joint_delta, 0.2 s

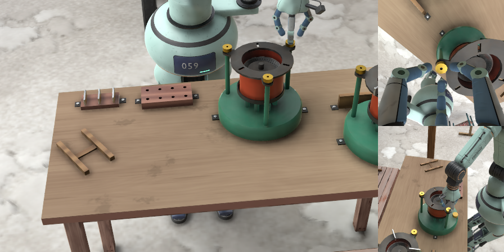R joints -46 6 116 -7 53 124, 277 279 254, 0 0 -100, 26 -97 0, 42, tips 0 -29 146, 26 13 147, -24 15 147. Torso joints 278. Base. Camera 1838 -93 1289, -75 2 -66, 8 100 -5

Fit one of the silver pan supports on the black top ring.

R501498498500504498492t500505500i494498500m504496500
